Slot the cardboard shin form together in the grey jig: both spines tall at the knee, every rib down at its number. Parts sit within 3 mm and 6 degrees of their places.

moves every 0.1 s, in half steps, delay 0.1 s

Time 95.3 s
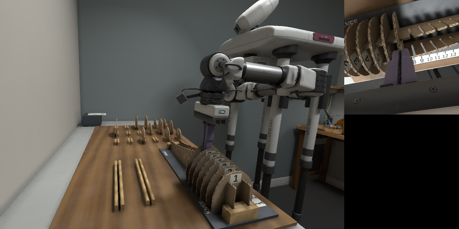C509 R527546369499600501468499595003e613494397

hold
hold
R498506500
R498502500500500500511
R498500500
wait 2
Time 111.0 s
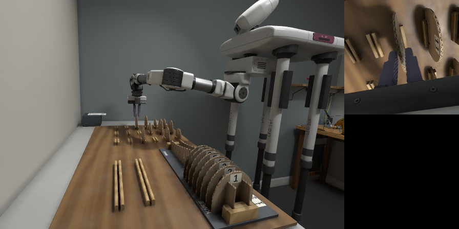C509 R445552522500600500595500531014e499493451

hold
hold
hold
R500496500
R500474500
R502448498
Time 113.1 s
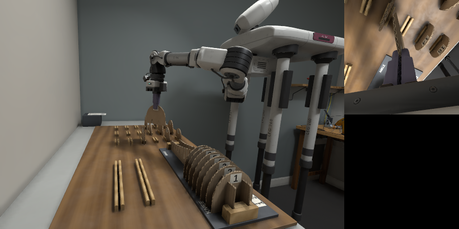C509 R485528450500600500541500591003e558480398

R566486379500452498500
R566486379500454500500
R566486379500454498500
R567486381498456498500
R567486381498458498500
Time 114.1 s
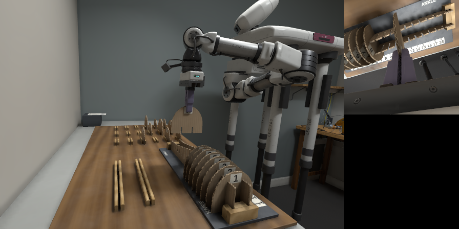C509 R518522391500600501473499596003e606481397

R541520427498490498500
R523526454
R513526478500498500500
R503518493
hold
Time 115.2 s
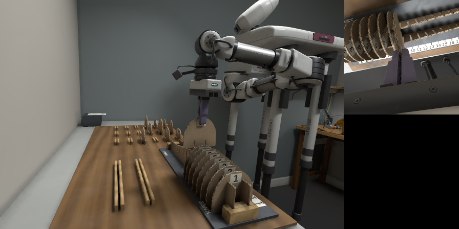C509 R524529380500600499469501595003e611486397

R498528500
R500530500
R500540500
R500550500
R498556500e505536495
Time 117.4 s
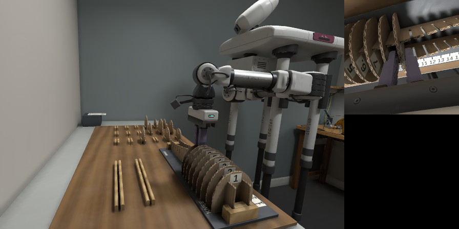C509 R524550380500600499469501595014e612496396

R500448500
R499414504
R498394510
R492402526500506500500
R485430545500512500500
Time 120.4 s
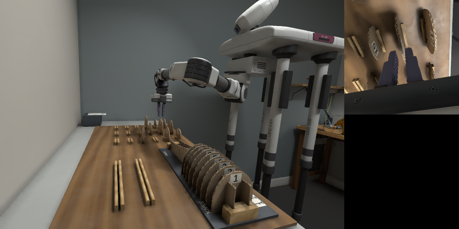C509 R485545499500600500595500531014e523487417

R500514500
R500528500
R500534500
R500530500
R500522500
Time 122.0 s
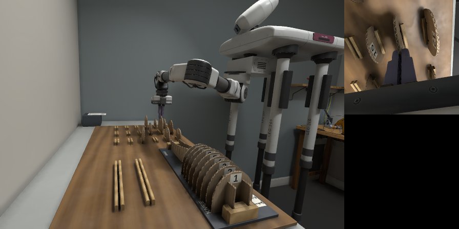C509 R485543498499600500595500531003e524486416

R519398438500482500500
R529418411500474500500
R537448387500464500500
R541474374500454498500
R543492370500446498500
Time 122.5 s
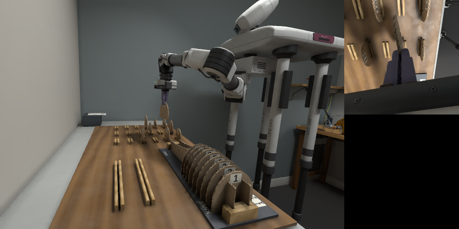C509 R492525476499600500584501554003e546480403

R543498370500442498500
R543500370498438498500
R543500370498434498500
R543502370500434500500
R543502370500434500500
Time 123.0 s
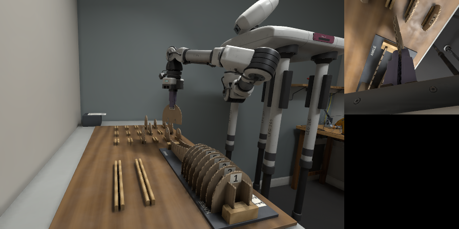C509 R503525443500600500544500590003e578481394

R543500368500436500500e605512498
R541500368498438498500e594508504
R541502370498440500500e580510508
R541502370498444500500e573506511
R541502372500452500500
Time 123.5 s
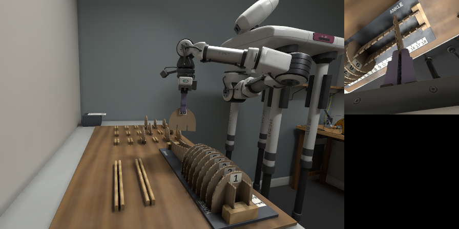C509 R513525411499600500492500600003e601484395

R540504379500460498500
R535508398498470498500
R526512417498480500500
R518516445
R509518468
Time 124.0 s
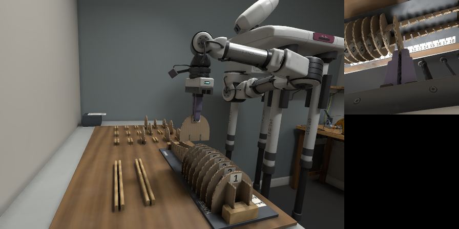C509 R521528387500600500469500595003e610486397

R504512487
hold
hold
hold
R498508500500498500500
R498516500
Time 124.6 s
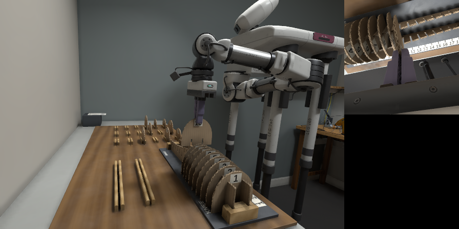C509 R522530385500600500469500595003e610487397

R498522500
R500522500
R500526500
R500530500
R500538500
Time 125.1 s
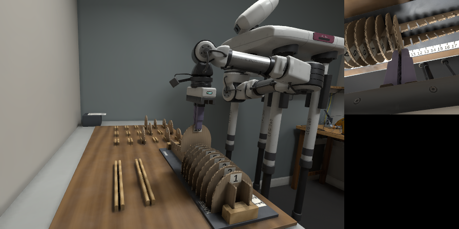C509 R522535385500600500468500595003e610490396

R500548500
R500554500
R500554500
R500550500
R498542500
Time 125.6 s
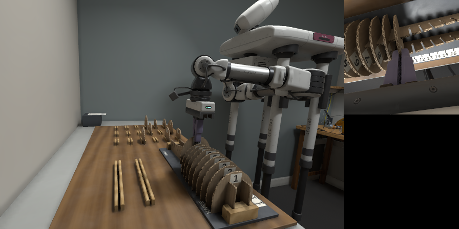C509 R522547385500600500468500595003e611495396

R500532502
R500524502
hold
R500508500
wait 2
R500504500
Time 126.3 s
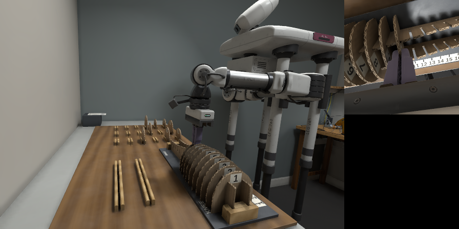C509 R522550385500600500469500595003e611497396

R500500500502500500511
hold
R500498500
hold
hold
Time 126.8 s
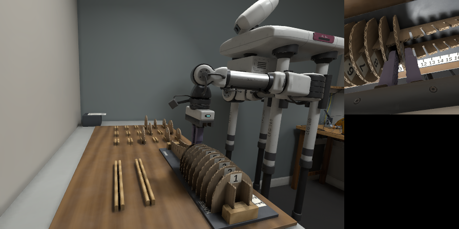C509 R522550385500600500468499595014e611497396

hold
R500496500
R500474500
R498446500
R497412505
R496394511500502498500
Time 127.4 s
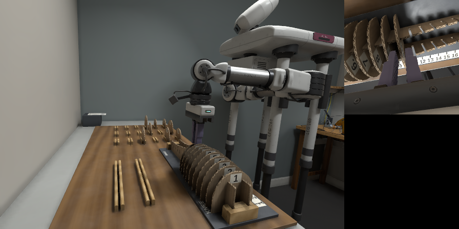C509 R522543385500600500469499595014e611492396

R490402526500504498500
R479430548500510500500e476468500
R465470578500518500500e467484495
R453498604500526500500e454496489
R446514622500532500500
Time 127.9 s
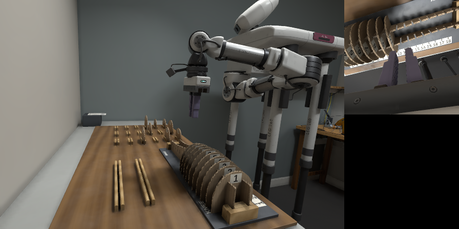C509 R517526397500600500477500597014e604484396

R445516628500536500500
R445518628500540500500
R443516628502544500500
R443516628502548500500
R443516628502550502500
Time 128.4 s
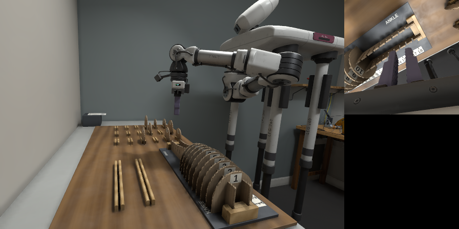C509 R502530429500600500511500599014e581483394

R445516630502552502500
R445516628502552500500
R445516628500552500500
R443518628500550500500
R443516628500550502500
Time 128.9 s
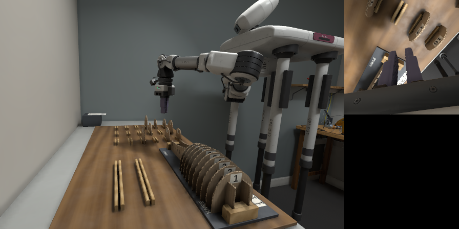C509 R488534461501600500553500585014e550483400

R442516626502550502500
R444516626502548502500e382514573
R445516628500546500500e385516582
R445516628500544500500
R443516628500540502500
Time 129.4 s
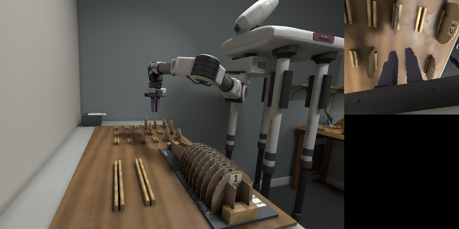C509 R474538493501600500583500556014e520485420

R444518624502534502500
R447518617500528502500
R455520600500520502500
R462522581500514502500
R474524553
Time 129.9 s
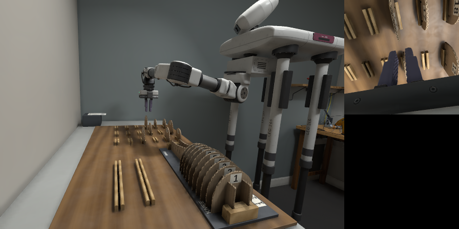C509 R462543522500600500594500533014e503488444

R484522531
R494512513
R499504504
hold
hold
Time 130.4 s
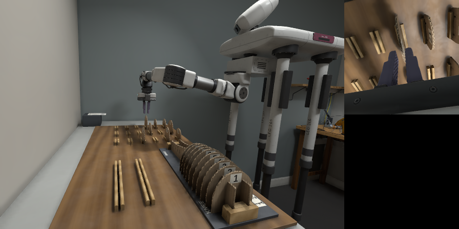C509 R459546528500600500595500531014e501490448

hold
R500514498
R500528498500502500500
R500536498
R500530500
R500522500
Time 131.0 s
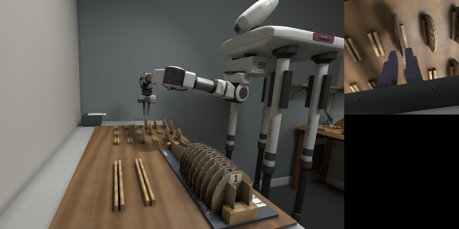C509 R459551527500600500595500531014e501493447

R500514500500500500486
hold
hold
hold
hold
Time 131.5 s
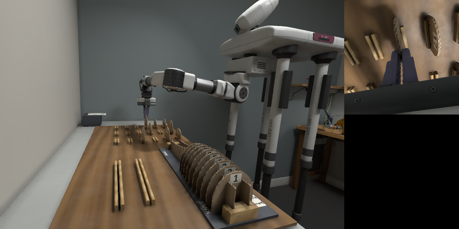C509 R459554527500600500595500531003e501494447

hold
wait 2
R500496500
R500474500
R500446498
R503414491500498500500
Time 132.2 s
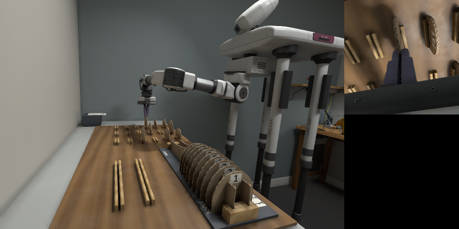C509 R459549527500600500595500531003e501491447

R507400481500496500500
R519416455500490500500
R534448428500484500500
R545478398500474500500
R553490381500468498500e571496394
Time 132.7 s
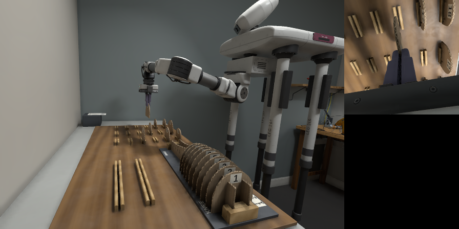C509 R465532514499600500591501541003e509482435

R559496370500460498500e586498390
R559496370500456498500e595500396
R559496370498452498500
R559496370500450498500
R559496370500448498500
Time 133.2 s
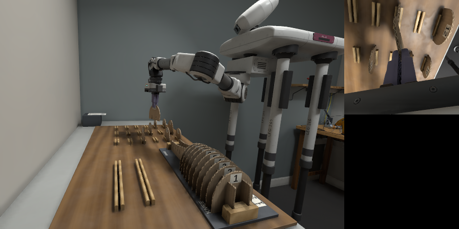C509 R479531481499600500569500572003e534481410

R559496370500446498500
R559496370500446498500
R557496370500444500500
R557496370500446500500
R557496370498446498500e626508475
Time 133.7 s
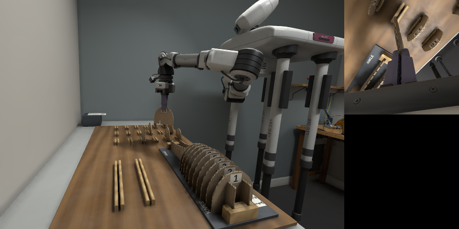C509 R494530449499600501529500596003e567482396

R557496370498448498500
R557496370498450498500
R557496370500454500500
R557498370500458500500
R557498372500462500500
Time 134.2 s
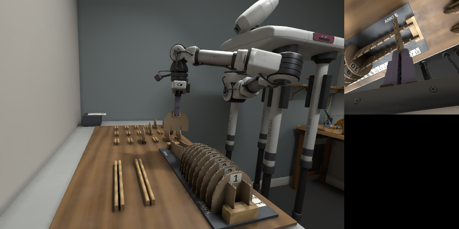C509 R509529416500600500487499599003e595484394

R554500378498468498500
R546504394498476498500
R538508415498484500500
R525514441
R515516465
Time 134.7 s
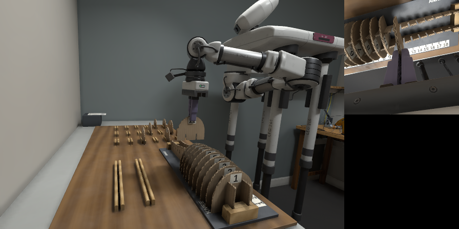C509 R520530392500600500469500595003e609487396

R506512485
hold
hold
hold
R498508502
R498516502502500500500
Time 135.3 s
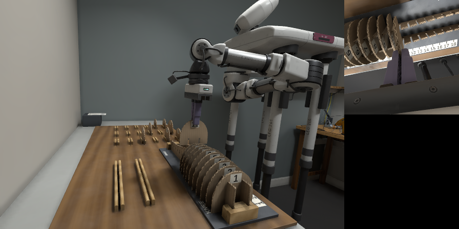C509 R520532390500600500469500595003e609488396

R500522502
R500522500
R500524500
R500526500
R500534500
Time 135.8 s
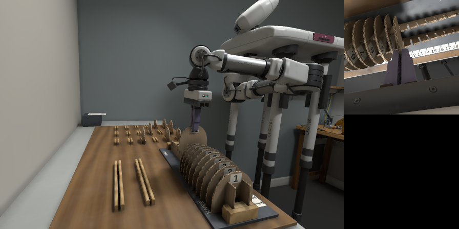C509 R520537390500600500469500595003e609491396

R500544500
R500552502
R500552502e499536496
R500548502e504532497
R500540500
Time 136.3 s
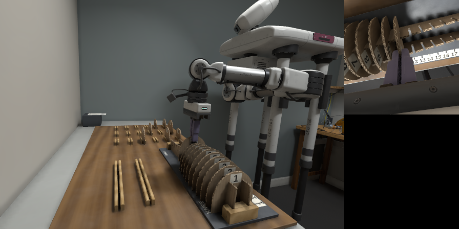C509 R520548390500600500469500595003e610497395

R500532500
R500524500
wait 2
R500504500
R500500500500500500511
hold
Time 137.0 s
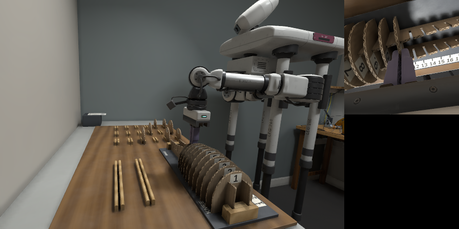C509 R520552390500600500469500595003e610499395

R500498502
hold
hold
hold
R500496498
R500474498
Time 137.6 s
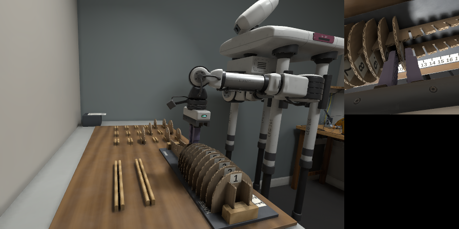C509 R520551390500600500469500595014e610498395

R500442500
R499406504
R498384510500502498500
R495392523500506498500
R492418542500510500500e487440510
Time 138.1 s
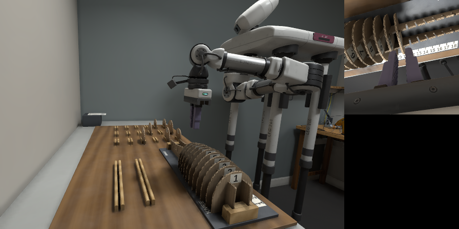C509 R520530393500600500471500596014e608487396

R485462575502522500500e489448510
R480498606502534500500e480468503
R476522631500546500500
R475528639500556500500
R475528643500564500500
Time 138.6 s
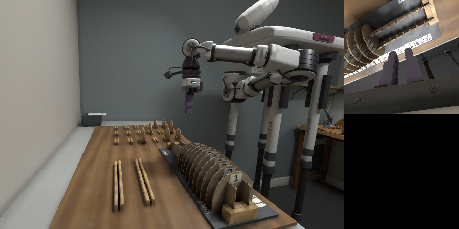C509 R515528419500600500501500600014e602480396

R475526643502568500500
R473526642502570502500
R473526642502572500500
R473528642502572500500
R473526644500570500500
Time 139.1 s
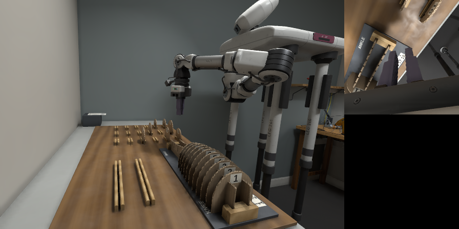C509 R509534454501600500558500581014e576481395

R473526642500566502500
R475526641502564502500e347514542
R475528639502556500500e342526554
R474528633502548500500e351524569
R477528617500536500500
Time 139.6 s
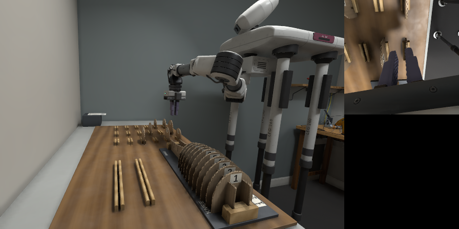C509 R502541489500600499591500542014e538484406

R484528593500524500500
R489528562500512502500
R493524535
R496516515
hold
